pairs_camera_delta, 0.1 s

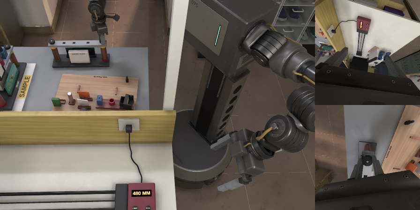R -284 -333 1544, -4 59 81, 38 76 -53, 27. L 169 167 822, -60 49 63, 5 81 -58, 110. Base. Camera 1226, 4 -58 -81

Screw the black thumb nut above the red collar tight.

R: position x=+0 y=+0 z=+0 grip=+15 | L: position x=+0 y=+0 z=+0 | base forward=+0 left=+0 turn_left=+0.0
